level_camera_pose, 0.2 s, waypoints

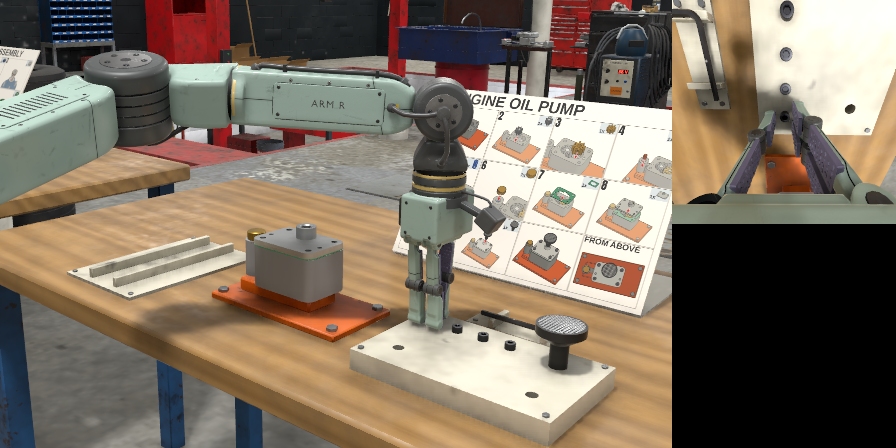R 126 373 925, 0 100 -1, -64 0 -77, 21. Base. Camera 420, 0 28 96, 100 -1 0
R531593481500600499436500423021 B500500500

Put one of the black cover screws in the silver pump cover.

R531594481500600499436500424021
